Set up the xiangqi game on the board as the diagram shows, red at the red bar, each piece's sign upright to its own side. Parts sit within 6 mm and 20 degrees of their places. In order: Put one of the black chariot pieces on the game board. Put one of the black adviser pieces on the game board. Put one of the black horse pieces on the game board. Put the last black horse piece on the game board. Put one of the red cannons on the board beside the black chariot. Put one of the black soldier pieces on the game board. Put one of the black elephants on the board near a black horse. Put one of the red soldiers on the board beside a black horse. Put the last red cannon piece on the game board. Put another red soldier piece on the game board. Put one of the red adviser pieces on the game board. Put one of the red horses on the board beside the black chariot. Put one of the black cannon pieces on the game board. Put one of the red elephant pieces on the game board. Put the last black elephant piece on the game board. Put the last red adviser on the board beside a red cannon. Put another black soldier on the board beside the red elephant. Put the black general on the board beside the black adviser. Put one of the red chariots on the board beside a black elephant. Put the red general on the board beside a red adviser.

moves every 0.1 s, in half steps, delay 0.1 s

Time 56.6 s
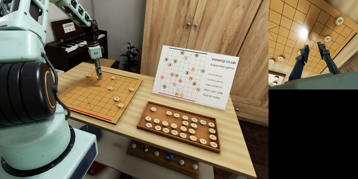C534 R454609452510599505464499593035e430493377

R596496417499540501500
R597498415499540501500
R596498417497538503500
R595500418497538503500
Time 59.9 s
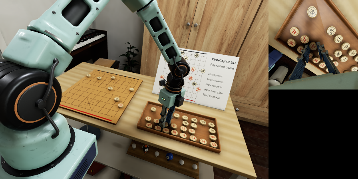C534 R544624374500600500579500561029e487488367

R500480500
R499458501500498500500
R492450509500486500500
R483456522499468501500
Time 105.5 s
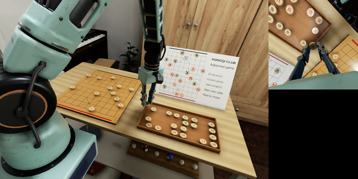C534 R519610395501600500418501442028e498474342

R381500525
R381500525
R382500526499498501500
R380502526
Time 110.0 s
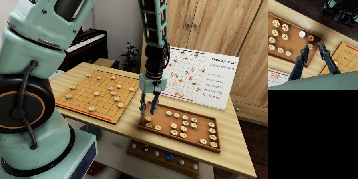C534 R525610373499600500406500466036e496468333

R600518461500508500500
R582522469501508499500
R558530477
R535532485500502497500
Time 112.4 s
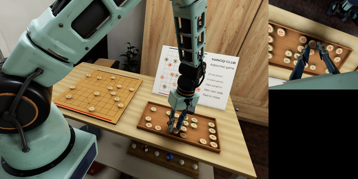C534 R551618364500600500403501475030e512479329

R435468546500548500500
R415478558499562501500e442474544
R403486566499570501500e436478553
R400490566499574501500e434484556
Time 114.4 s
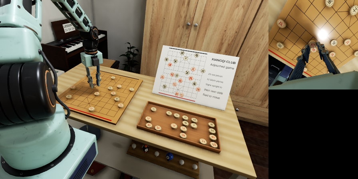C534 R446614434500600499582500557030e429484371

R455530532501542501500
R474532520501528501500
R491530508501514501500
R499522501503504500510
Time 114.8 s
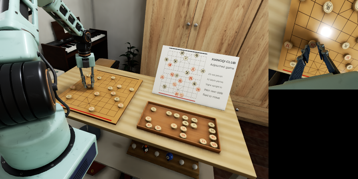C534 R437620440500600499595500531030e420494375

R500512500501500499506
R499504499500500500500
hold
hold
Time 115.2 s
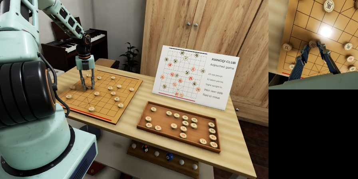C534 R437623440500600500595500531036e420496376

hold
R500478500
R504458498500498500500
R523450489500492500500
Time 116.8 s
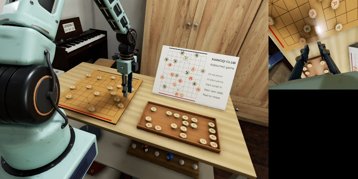C534 R500609409505600498538500593036e457475366

R614500441498454496500
R613502443498454496500
R614504441498454496500
R612504441501454496500
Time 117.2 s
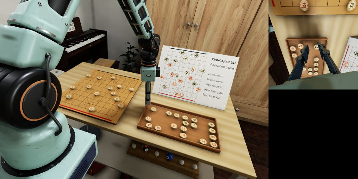C534 R526609396509600499503500600036e474474360

R614506441501454496500
R614508441501454496500
R609514444501456496500
R599518449501460496500
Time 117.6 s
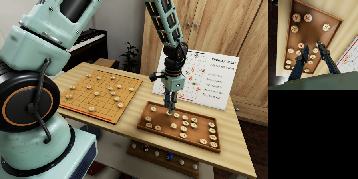C534 R551611384511599504469500595036e492476351

R580522459501466496500
R554530473501474499500
R532532483501484499500
R514520494500492497500
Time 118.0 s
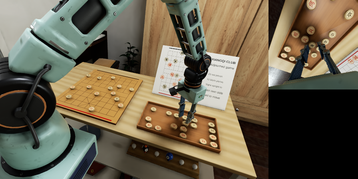C534 R567617376511599507448500585036e507482343

R503506497
hold
R500500500
hold
R500506500
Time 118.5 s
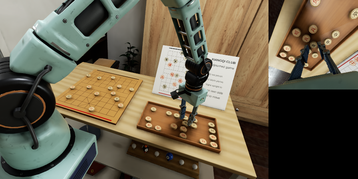C534 R568618375512599507446500584036e509483342

R500514500
R500524500
R500528500500500500464
R500518500
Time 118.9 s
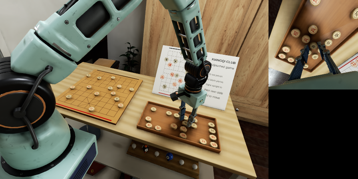C534 R568621376512599507446501584036e510485343

R500508500
hold
hold
R500484500
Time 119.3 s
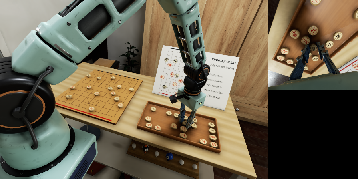C534 R568623376512599507446500584030e511486343

R499462504
R486450522
R470456540
R453468565500498500500
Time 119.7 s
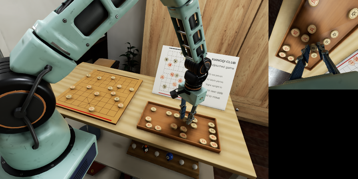C534 R566617377512599508446500584029e508482343

R438478584
R430486596500498500500
R428492599500496500500
R428496599
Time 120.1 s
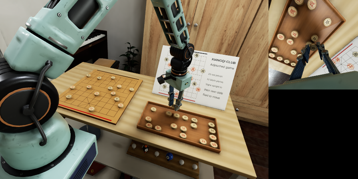C534 R553611395512599508445500583029e497479351

R426496600501498501500
R425496602501496501500
R428498599
R426500600500498500500
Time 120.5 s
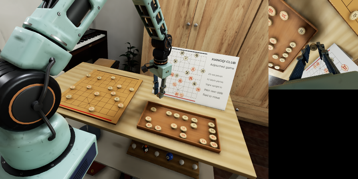C534 R537610416511599508443500582029e487482362

R426502603500498500500
R426504600503496500500
R428504599503496500500
R426504600
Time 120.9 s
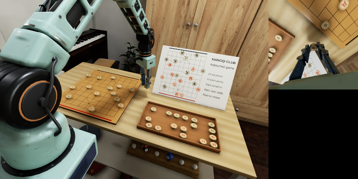C534 R521611438511599508441500581029e477489373

R426506600500496500500
R426510600
R430514596503498500500
R437518586503498500500
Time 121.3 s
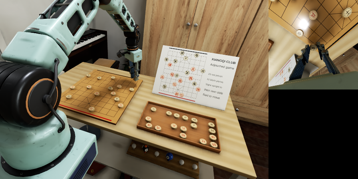C534 R504612460511599507439501579029e469501383

R449524569
R466530547503498500500
R480534528
R492530512
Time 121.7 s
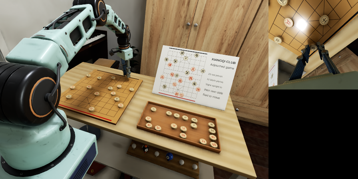C534 R492617475512599508438501579029e464518390

R499522504501498501510
R501512501500500500506
R501504499500500500500
hold
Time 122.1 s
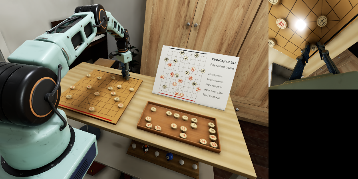C534 R491622477511599508438500579035e464523391

R500498500
hold
hold
hold
R500478500
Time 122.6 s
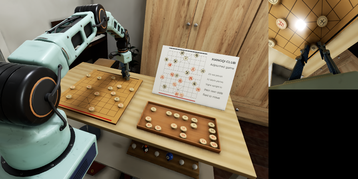C534 R491622477511599509438500578036e464522391

R503458497500502500500
R515452481500510500500
R529458459499518501500
R547468435497528503500
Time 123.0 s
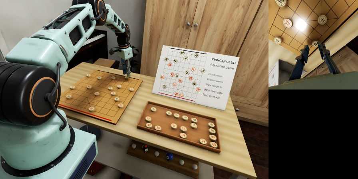C534 R493614474512599508442500581036e464516389

R562478416497538503500
R568486406497544503500
R570490401497548503500
R571492400499548501500
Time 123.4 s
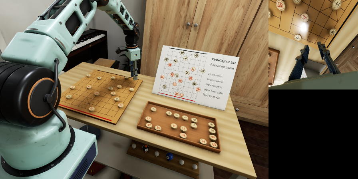C534 R507609455511599504468500595036e467501383

R570494401500548503500
R570496401499548504500
R571498403497548503500
R572498401497548503500e538476470
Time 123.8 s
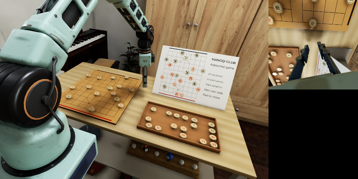C534 R523608433509600500505499600036e473491376

R571498400499548504500e541478467
R574500397500548503500
R571502400500546503500
R570500401500546503500
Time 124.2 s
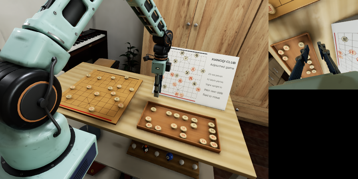C534 R539608411506600498541500591036e481486369

R572502398500548503500
R570502401501548501500
R570504401501548501500
R574506397501548501500
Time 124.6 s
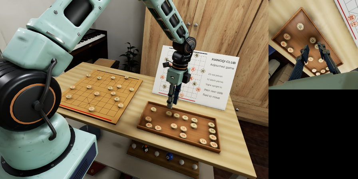C534 R555609390503600497571500570036e490484362

R574508397501548501500
R570510401501548501500
R567516401501548501500
R562520413503542500500
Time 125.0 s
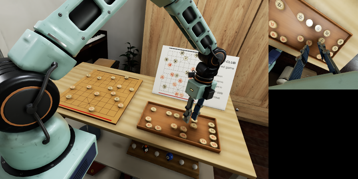C534 R571611367500600498592500539036e501487356

R549526431503534500500
R532530456501524499500
R518532473501516499500
R508522488500508500500
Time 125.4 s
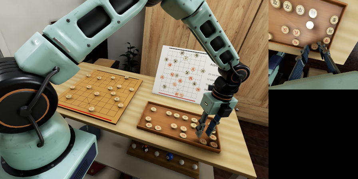C534 R580617354500600500599500517036e511493350

R503506497
hold
hold
R497506500499498499500
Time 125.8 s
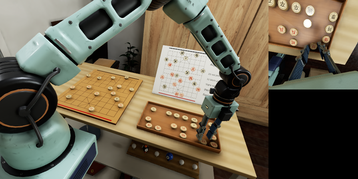C534 R581619353499600500599501515036e513495350

R497514500500494500500
R497522500
R500526500500498500465
R500520500
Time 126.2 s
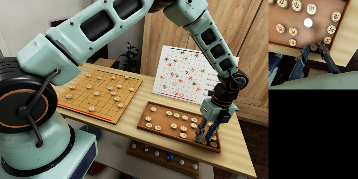C534 R581621353499600500598501517036e514496350

R500508500
hold
hold
hold
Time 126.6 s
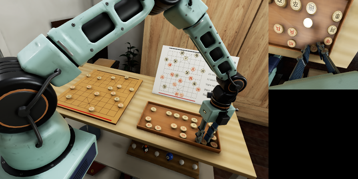C534 R581624353500600500598500518029e515497351

hold
R500482500
R496460502500498500500
R477450511500488500500
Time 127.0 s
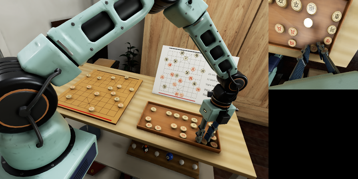C534 R581621353500600500598500518029e514496350

R453458522500474500500
R427468537500458500500
R406478545499444501500
R394486550499436501500
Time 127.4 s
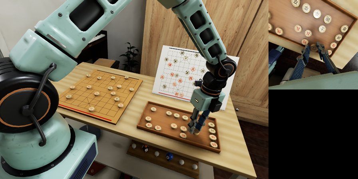C534 R568613359500600500591499541029e505486350

R388492553499432501500
R387494552499432501500
R387494552500430503500
R390496551500430503500
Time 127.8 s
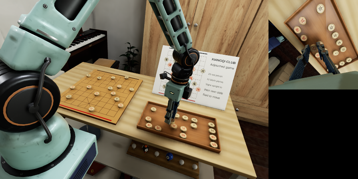C534 R543611370501600500558500581029e492475350

R388498553500430503500
R388498553499432501500
R385498553500430500500
R387500552501430501500
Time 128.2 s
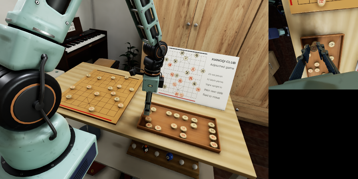C534 R518610381501600500507500600029e481469350

R390500551500432503500
R390502551499432501500
R387502552499430501500
R385502553501430501500
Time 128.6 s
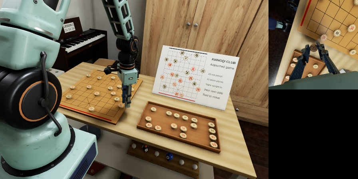C534 R493611393501600500455501589029e470467352

R390504551501432501500
R388506553500432503500
R387508554499430501500
R388510553500430500500
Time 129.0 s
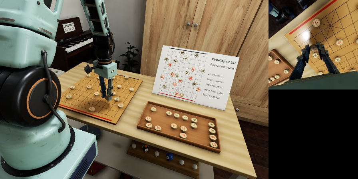C534 R468612404500600500416501554029e462468356

R390514551501432501500
R403518542500440503500
R421524534501450501500
R449530524501464501500
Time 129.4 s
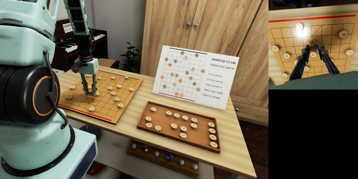C534 R445615414501600499400501508029e454473364

R471532514501476501500
R486530506501488501500
R496522502501496501510
R500512500500500500506
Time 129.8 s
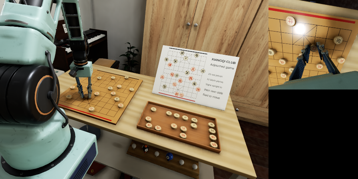C534 R439621417500600500400500492029e451478369

hold
hold
hold
hold
R500478500
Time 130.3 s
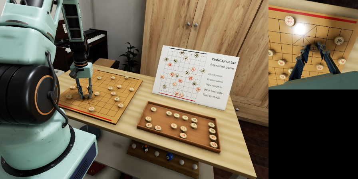C534 R439623417500600500400500492035e451479370

R503456500
R522450496500496500500
R546456490500492500500
R576466485499488501500
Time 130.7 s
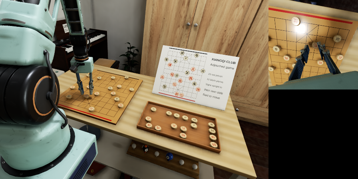C534 R443614416501600500400501490035e452475366

R598476480499486501500
R612488477500484500500
R618494477500482500500
R618494477500482500500
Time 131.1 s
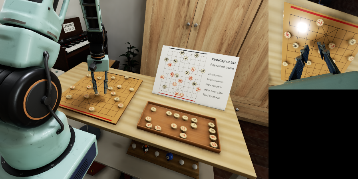C534 R465610412500600500402500479035e465470359

R616496475500482500500
R619500475499480499500
R618502477499482499500
R619504478501482499500
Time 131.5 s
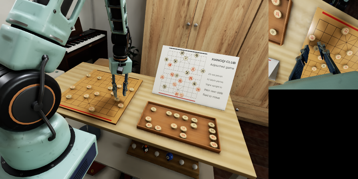C534 R491609407500600500406500465035e479471353

R616506475501482499500e567518474
R616510475499482499500
R615514477499482499500
R598520480501484499500
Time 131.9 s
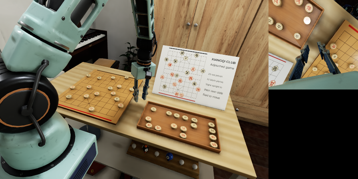C534 R517611402499600500412499452035e494475348

R580526483501486499500
R550532489501490499500
R527534494501494499500
R510522498
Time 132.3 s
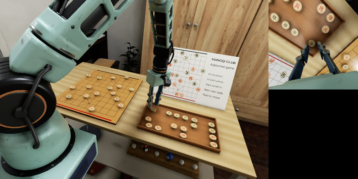C534 R532617399499600500417499444035e505482345

hold
R500500500
R500500500499500499500
hold
